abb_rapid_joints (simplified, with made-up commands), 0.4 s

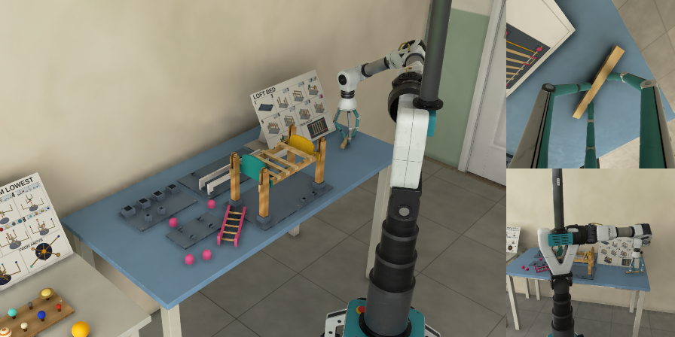R joints 74 96 -110 64 -71 60 -26, 263 -751 9, -5 1 -100, -98 19 5, 47, tips 0 -4 196, 37 21 200, -38 22 200. Torso joints 376. Base. Camera 93 1671 1296, 21 -83 -52, -97 -25 0
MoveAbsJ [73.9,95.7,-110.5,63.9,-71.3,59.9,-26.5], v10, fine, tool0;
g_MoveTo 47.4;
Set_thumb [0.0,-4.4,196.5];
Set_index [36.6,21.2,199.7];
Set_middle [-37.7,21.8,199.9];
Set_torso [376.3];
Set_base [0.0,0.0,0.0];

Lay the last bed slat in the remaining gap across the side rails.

MoveAbsJ [77.6,101.3,-100.2,76.7,-83.2,70.0,-21.2], v200, fine, tool0;
g_MoveTo 32.6;
Set_thumb [0.0,5.7,192.9];
Set_index [33.0,13.3,198.9];
Set_middle [-32.8,12.9,198.8];
